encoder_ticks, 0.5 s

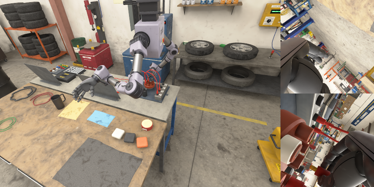R joints -43 20 83 -80 92 -43, 69 -136 149, 49 85 -17, -86 50 3, 12, tips 15 32 124, 21 58 125, 5 58 125, -12 43 56, -28 40 51. L joints -27 62 131 -18 -101 0, 318 585 446, -25 95 -18, -93 -19 30, 96, tips 15 12 123, 26 -105 124, 5 -106 125, -16 -106 122, -40 -102 103. Torso joints 693. Base. Camera -267 1183 1019, 26 -75 -61, -96 -27 -8
1556,2276,2993,1136,3092,1554,12,15,32,124,21,58,125,5,58,125,-12,43,56,-28,40,51,1742,2752,3537,1844,901,2044,96,15,12,123,26,-105,124,5,-106,125,-16,-106,122,-40,-102,103,693,0,0,2048

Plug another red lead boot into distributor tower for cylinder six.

1578,2249,2985,1107,3094,1569,0,17,54,116,20,44,120,5,49,121,-12,42,56,-27,40,51,1742,2753,3537,1846,900,2045,96,15,12,123,26,-105,124,5,-106,125,-16,-106,122,-40,-102,103,693,0,0,2048
